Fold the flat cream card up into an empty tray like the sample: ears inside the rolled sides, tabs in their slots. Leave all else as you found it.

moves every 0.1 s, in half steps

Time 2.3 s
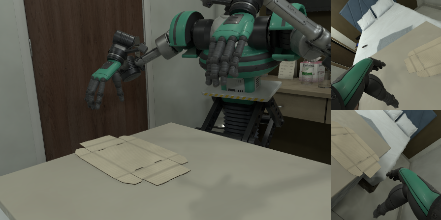C515 R452557498500600499441499419096t515488623i521606624m504606625r487607622l472604602e458541597 L532526419501600500559500581096t515512623i521394624m504394625r487393622l472396602e617523450

hold
B501504498
B503514492
L502500498 B507528484
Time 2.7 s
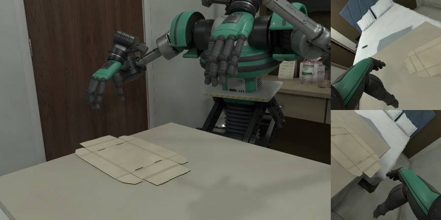C515 R452557498500600499440499420096t515488623i521606624m504606625r487607622l472604602e459541596 L531526418501600499560500580096t515512623i521394624m504394625r487393622l472396602e618523448

R505498495 B510541477
B513552472
B514559468
B515561466
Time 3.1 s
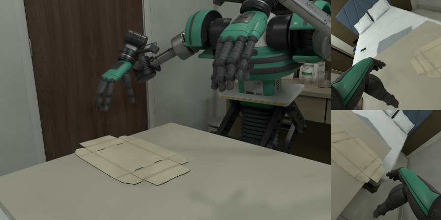C515 R462557490500600499433499425096t515488623i521606624m504606625r487607622l472604602e475541589 L534526404501600500567500575096t515512623i521394624m504394625r487393622l472396602e621523429

B515560466
B515556468
B512548473
B509537479
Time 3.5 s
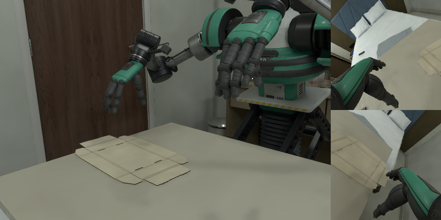C515 R470557482500600500427500431096t515488623i521606624m504606625r487607622l472604602e492541579 L534527389501600500573500569096t515512623i521394624m504394625r487393622l472396602e624523407

B506524486
B503511494
hold
hold
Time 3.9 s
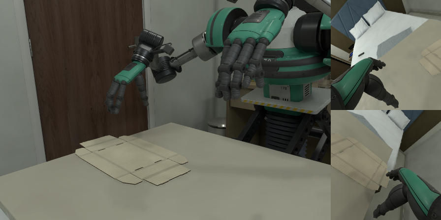C515 R471557481500600500426499433096t515488623i521606624m504606625r487607622l472604602e497541576 L534526387501600500574500567096t515512623i521394624m504394625r487393622l472396602e624523401

hold
hold
hold
hold
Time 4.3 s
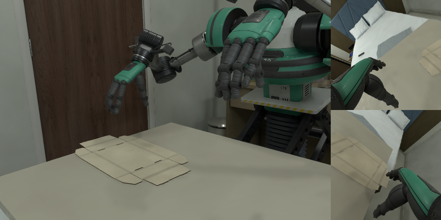C515 R471557481500600500426499433096t515488623i521606624m504606625r487607622l472604602e497541576 L534527387501600500574500567096t515512623i521394624m504394625r487393622l472396602e624523401

hold
hold
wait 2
Lm500501500
Li498500500m500515500r500508501l500501501
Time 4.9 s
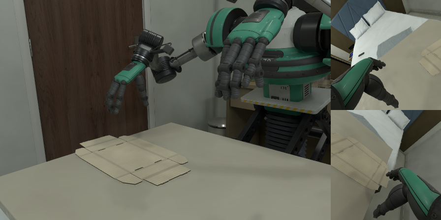C515 R471557481500600500426499433096t515488623i521606624m504606625r487607622l472604602e497541576 L534526387501600500574500567096t515512623i521394624m504394625r487393622l472396602e624523401

Li496500500m500547485r500538496l502520507
Li495500500m501554465r502562471l505552498
Lm502539454r502551451l507561471
Li498500500m502516466r503524453l505538452
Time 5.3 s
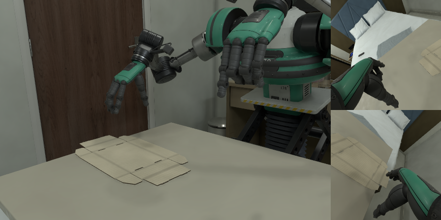C515 R471557481500600499426499433096t515488623i521606624m504606625r487607622l472604602e497541576 L534526387501600500574500567073t515512623i516396624m505452591r489456592l477450598e624523401

Ll502511465
Lr500500491l500499484
Lr500500498
Rm500499500 Lr500500499
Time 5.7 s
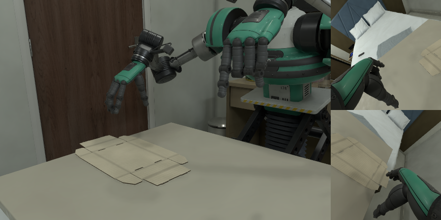C515 R471557481500600499426499433096t515488623i521606624m504606625r487607622l472604602e497541576 L534526387501600500574500567072t515512623i515394624m506457575r490460567l479461561e624523401

Ri498500500m500485500r500492501l500499501 Ll500500499
Ri496500500m500453485r500462496l502480507
Ri495500500m501446465r502438470l505448498
Rm502461454r503449450l507439471
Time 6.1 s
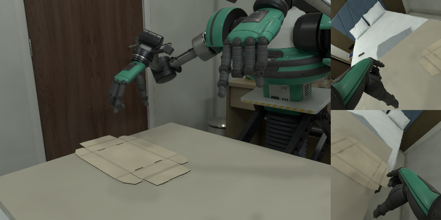C515 R471557481500600499426499433080t515488623i517606624m504559609r487563614l474577609e497541576 L534526387501600500574500567072t515512623i515394624m506457575r490460566l478461560e624523401

Ri498500500m502484466r503477453l505462452
Rl502489465
Rr500500492l500501484
hold
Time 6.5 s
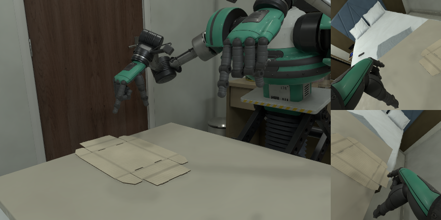C515 R471557481500600499426499433072t515488623i515605624m506543575r490540567l479539563e497541576 L534526387501600500574500567072t515512623i515394624m506457575r490460566l478461560e624523401

R498502491500492500500r500500499 L505506522500508500500t500495501i500505501
R494504474500480500500l500500499 L514516558500520498500t500489502i500511502
R489508459500468500500 L521526591500532498500t500488501i500512501
R486510452500460500500 L525532608499540496500t500488500i500513500
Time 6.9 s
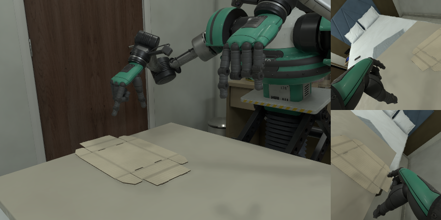C515 R470558476500600500435500424072t515488623i515606624m506543575r490540566l478539560e496542573 L536529398501600499582499558056t515502625i515405626m506457575r490460566l478461560e627526401

R485514447500454500500 L527538617499546496500t500490500i500509500
R485514447500450500500 L526542621501550496500t500496500
R485516447498448500500 L527548619501554494500t500496500i500504500
R487516450498446500500 L525552616501558494500t501485499i501515499m500500497r500499498l501500498
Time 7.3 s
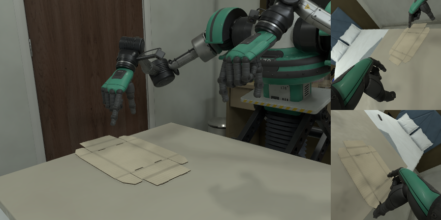C515 R467561465500600500465500406072t515488623i515606624m506543575r490540566l478539560e494543564 L542538422504600498596497526043t515493625i515415625m506457575r490460566l478461560e633531403

R486518452498442500500 L523554608501560494500t499500500i500501500m500500499r500499500l501500499
R487520456500440500500 L521556599501560494500t499503500i499495500
R488520462500442502500 L519560588501560494500i499492500m500500501r500500501
R490520469498442502500 L516560575503558495500
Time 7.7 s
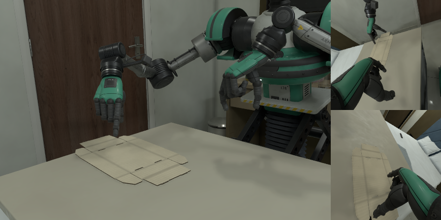C515 R464565456500600500506500400072t515488623i515606624m506543575r490540566l478539560e493542552 L547550442507600495598492484041t515491625i515415625m506457574r490459566l479461559e635537405

R491518475498444500500 L513560562503558497500e506520510
R495518478500446500500 L509558549501556496500
R495518485500448502500 L509556535501552496500
R496518489500452502500 L506552526501548496500
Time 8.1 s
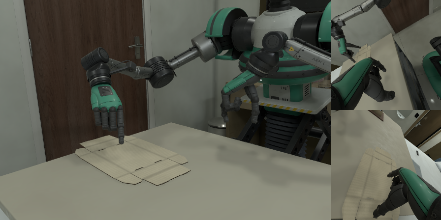C515 R462570452500600500544500410072t515488623i515606624m506543575r490540566l478539560e493539540 L549562453508599493584489447041t514492625i515415625m506457574r490460566l479461559e635541407

R497516493500458500500 L504548517501542496500
R499514496500462500500 L502544511500536498500
R498508500500472500500 L501532504500526498500
L502514500500514500500
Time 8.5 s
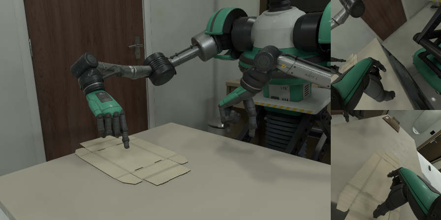C515 R462573450500600500566500425072t515488623i515606624m506543575r490540566l478539560e493535531 L550571455508599491567488427041t514492625i515415625m506457574r490460566l479461559e634544408

R500500500 L500502500
L500498500500500500500
hold
R508504492
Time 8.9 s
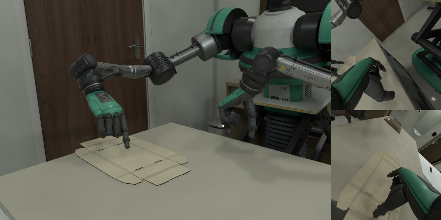C515 R462573450500600500567500426072t515488623i515606624m506543575r490540566l478539560e493534530 L550572455508599491565488425041t514492625i515415625m506457574r490460566l479461559e633544409

R525510473500502500500
R533516462
R533518464
R522522476
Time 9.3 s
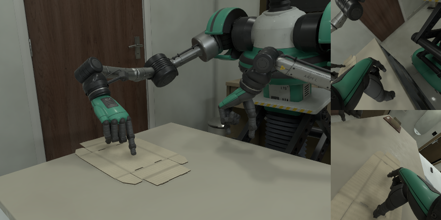C515 R467576444500600500566500425072t515488623i515606624m506543575r490540566l478539560e495536527 L550572455508599491565488425041t514492625i515415625m506457574r490460566l479461559e633544409

R511524488
R510520500
R520514504
R535514508
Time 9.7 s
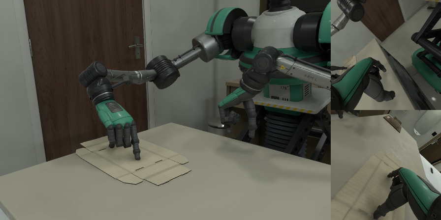C515 R470578443500600499566499425073t513486622i514605624m506543575r490540566l478539560e496538527 L550571456508599491565488425041t514492625i515415625m506457574r490460566l479461559e633544409

R548514513502500500500t502502501
R560514517i502501500
R567514519t503503501i503501500e504532544
R574516519t504503501e505528542
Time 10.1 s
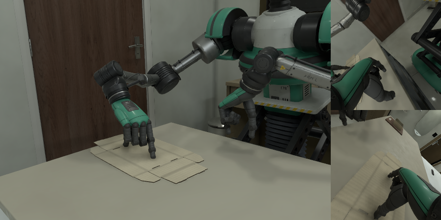C515 R481578445499600499566499425073t513487622i513606623m506543575r490540566l478539560e497544535 L550572455508599491565488425041t514492625i515415625m506457574r490460566l479461559e633544409

R578516519i504500500
R579516522t505503501
R579516522
R577516521t505504502i504501500
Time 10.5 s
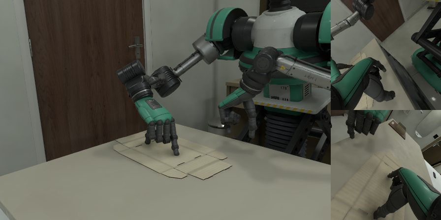C515 R497578448500600498566499425073t514486622i514605624m506543575r490540566l478539560e498549543 L550572455508599491565488425041t514492625i515415625m506457574r490460566l479461559e633544409

R571516520
R564516518t504505502 L500500500
R558518517t504506502i504502500
R550518513
